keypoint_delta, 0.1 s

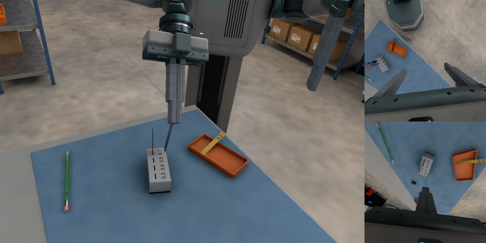R 9 318 448, 4 75 -66, 95 17 26, 0. L 302 198 398, 0 100 0, 99 0 -14, 128. Camera 468, 4 59 81, 100 -8 0

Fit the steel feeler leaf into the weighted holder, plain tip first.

R462499485512510510513504507 L500500500
